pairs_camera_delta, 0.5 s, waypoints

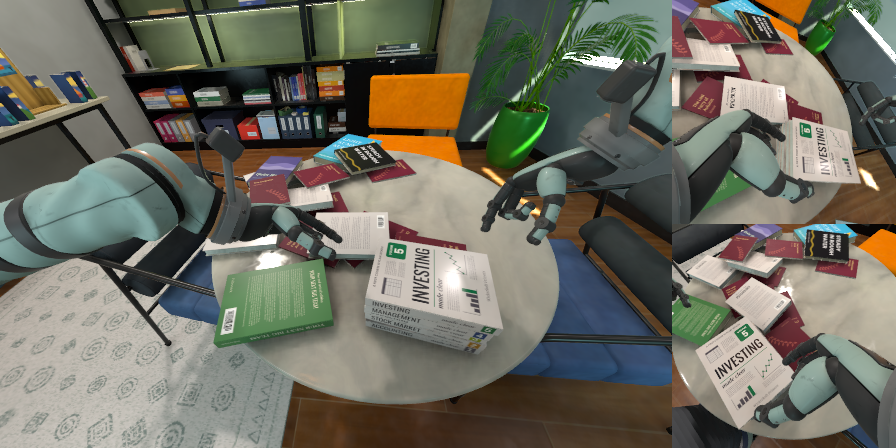R 225 7 307, -43 90 9, -12 -16 98, 41, tips 13 3 104, 13 76 106, 5 37 63. L -6 27 310, 88 48 -3, -12 17 -98, 41, tips 13 -3 104, 13 -76 105, 5 -37 62. Base. Head 10 19. Camera 1154, -7 -74 -67

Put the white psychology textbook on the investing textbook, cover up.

R: position x=+0 y=+0 z=+0 rotation rx=-0.2 ry=+0.4 rz=+0.3 grip=+1 thumb thumb_x=+0 thumb_y=+0 thumb_z=+0 index index_x=+0 index_y=+0 index_z=+0 middle middle_x=+0 middle_y=+0 middle_z=+0 | L: position x=+0 y=+0 z=+0 rotation rx=+0.1 ry=+0.7 rz=+0.3 grip=-1 thumb thumb_x=+1 thumb_y=+0 thumb_z=+0 index index_x=+1 index_y=+0 index_z=-1 middle middle_x=+0 middle_y=+1 middle_z=+1 | base forward=+13 left=-37 turn_left=+5.0 | head pan=+0.4 tilt=+0.5
